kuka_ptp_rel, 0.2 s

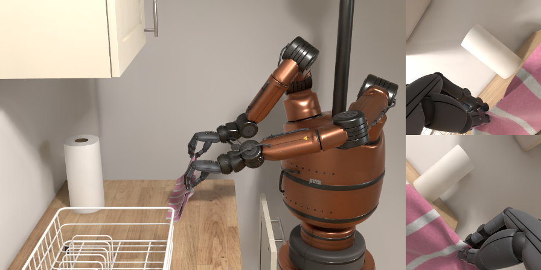R joints -50 73 -55 123 55 -38 15, 518 -240 1023, 39 -36 -85, 62 -58 53, 0, tips 12 31 105, 16 41 105, 3 40 105, -11 38 102. L joints 22 86 57 72 -137 9 49, 684 -75 1018, 39 -36 -84, -61 58 -54, 0, tips 13 -31 105, 20 -42 105, 5 -41 107, -11 -38 102. Torso joints 238. Camera 1667 1025 1694, -65 -69 -33, -72 69 -1

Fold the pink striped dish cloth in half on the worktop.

R: PTP_REL {A1 -2.41, A2 7.02, A3 4.31, A4 1.39, A5 6.95, A6 -6.10, A7 3.32}
L: PTP_REL {A1 10.34, A2 9.35, A3 9.23, A4 7.01, A5 -9.44, A6 2.17, A7 -6.11}
